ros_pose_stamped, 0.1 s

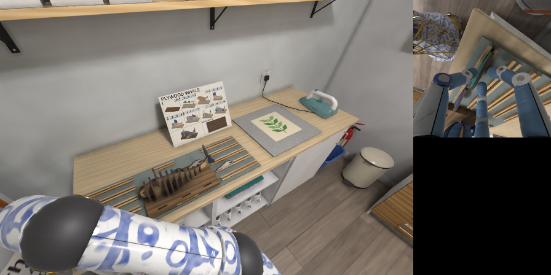R 394 379 58, -1 -17 -98, 100 -1 -1, 20, tips 0 -17 147, 17 9 146, -16 9 147. Base. Camera 13 110 731, 64 -36 -68, -50 -87 0
pose: {position: {x: 0.3938, y: 0.3790, z: 0.0580}, orientation: {x: 0.707, y: 0.702, z: -0.065, w: 0.058}}
gripper: {position: 0.0202}
thumb: {thumb_x: 0.0000, thumb_y: -0.0170, thumb_z: 0.1469}
index: {index_x: 0.0165, index_y: 0.0090, index_z: 0.1464}
middle: {middle_x: -0.0160, middle_y: 0.0090, middle_z: 0.1466}
base: {forward: 0.0000, left: 0.0000, turn_left: 0.000}

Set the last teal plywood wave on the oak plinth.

pose: {position: {x: 0.3934, y: 0.3787, z: 0.0442}, orientation: {x: 0.707, y: 0.702, z: -0.065, w: 0.058}}
gripper: {position: 0.0116}
thumb: {thumb_x: 0.0000, thumb_y: -0.0112, thumb_z: 0.1469}
index: {index_x: 0.0126, index_y: 0.0071, index_z: 0.1464}
middle: {middle_x: -0.0121, middle_y: 0.0070, middle_z: 0.1466}
